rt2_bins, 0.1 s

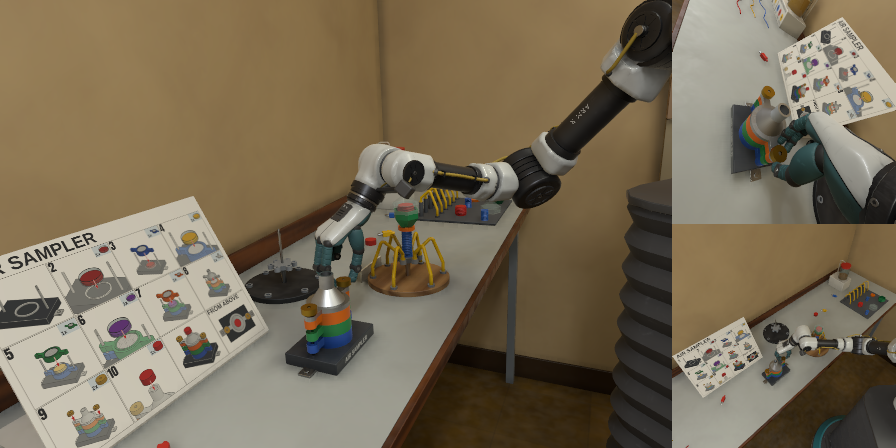R 484 -424 111, 0 -1 -100, 100 8 0, 25, tips 15 28 125, 22 72 126, 7 64 126, -9 40 66, -22 39 59. Base. Camera 796 371 461, -35 -90 -28, -92 38 -7

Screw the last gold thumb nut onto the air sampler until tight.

0 128 128 128 128 128 128 236 129 137 124 128 124 126 128 124 126 128 127 127 128 128 128 128 128 128
